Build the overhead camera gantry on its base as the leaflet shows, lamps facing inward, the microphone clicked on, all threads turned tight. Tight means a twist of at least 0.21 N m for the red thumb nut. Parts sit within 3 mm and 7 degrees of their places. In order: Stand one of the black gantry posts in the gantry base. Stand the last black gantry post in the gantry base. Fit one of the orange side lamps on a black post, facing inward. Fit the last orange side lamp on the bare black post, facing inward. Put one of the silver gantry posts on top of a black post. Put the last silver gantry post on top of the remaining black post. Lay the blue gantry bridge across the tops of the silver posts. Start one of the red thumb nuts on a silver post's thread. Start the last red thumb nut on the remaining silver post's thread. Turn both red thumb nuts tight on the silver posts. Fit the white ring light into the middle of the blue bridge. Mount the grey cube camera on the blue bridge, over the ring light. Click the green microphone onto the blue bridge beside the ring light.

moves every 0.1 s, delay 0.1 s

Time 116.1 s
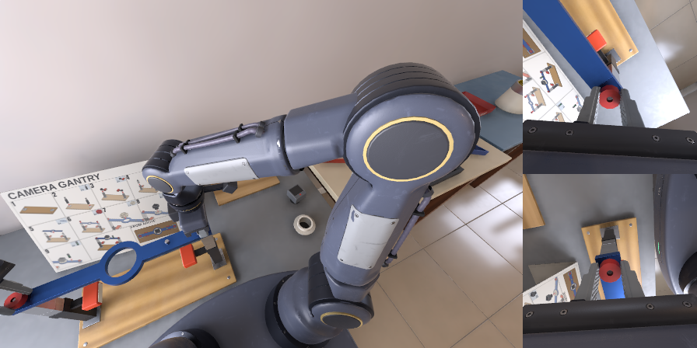C552 R460623307500600500524500403029e528530289 L372623268500600500464500407026e416534210

R501502499500502500500
hold
hold
R501499500500496500500 L502498500500496500500
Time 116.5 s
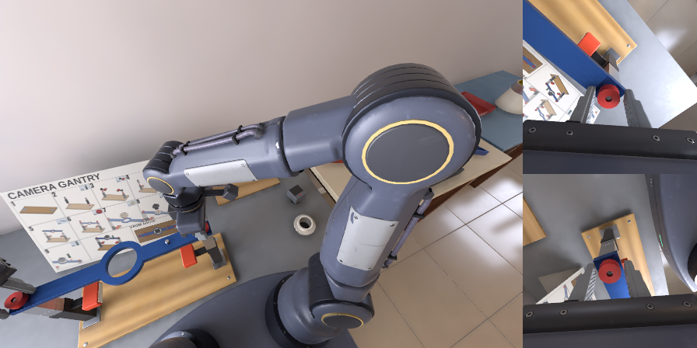C552 R460624307500600500515500401039e528530289 L372624268499600500454500411038e416534210

R501498500500477500500 L501497500500478500500
R500497499500456500500 L500497499500458500500
R500498500500446500500 L501498499500448500500
R501499500500445500500 L501499500500447500500
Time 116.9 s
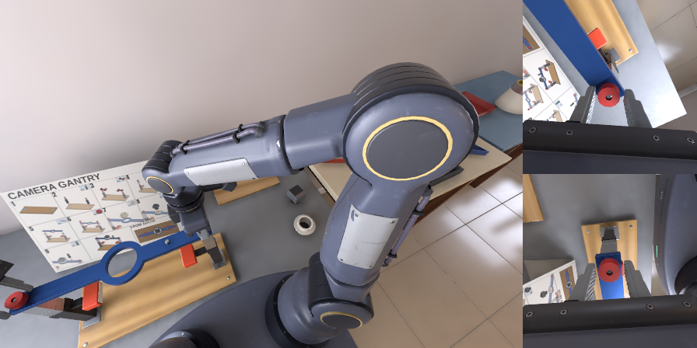C552 R460623307501600500548500412039e528530290 L372623267500600500486500401038e417534210

R501499499500444500500 L501499500500446500500
R501500499499445500500 L501499500501447500500
R501500499499444500500 L501499499501446500500
R501500500500445501500 L502499499500447500500
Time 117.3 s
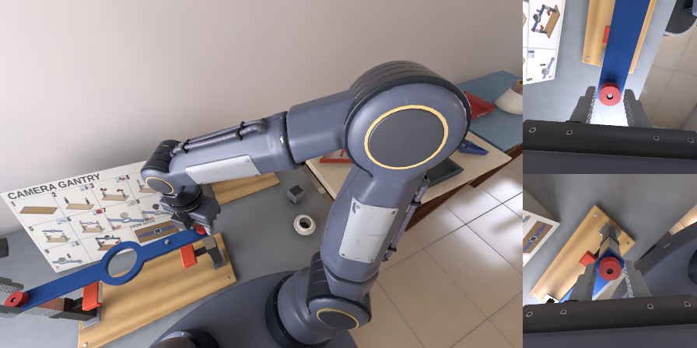C552 R459623307501600500597499476039e529531294 L372623268500600500561501421038e417534211

R501499500500444501500 L502500500500447500500
R501499500500443500500 L501500500500446500500
R501500499500445500500 L501499499500447499500
R501500499500445500500 L501499499500447499500
